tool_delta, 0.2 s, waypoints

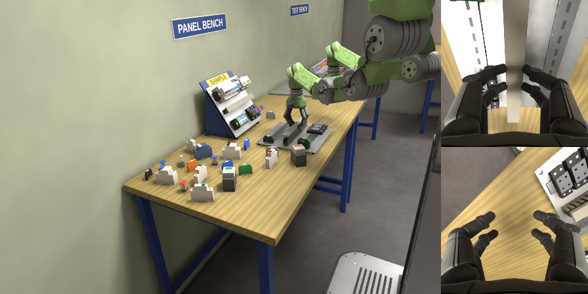R 546 484 1484, 0 100 0, -94 0 -33, 64, tips 18 -40 147, 18 40 147, -18 40 146, -18 -40 146. L 323 538 1335, 0 100 0, -83 0 56, 23, tips 18 19 145, 18 -20 146, -18 -20 146, -18 20 146. Base. Camera 614, -4 42 90, 99 10 0

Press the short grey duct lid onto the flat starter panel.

R500500500500500500499t500500501i500500500m500500500r500500500 L500500500500500500485t500460474i500554456m500553456r500447457 B500500500
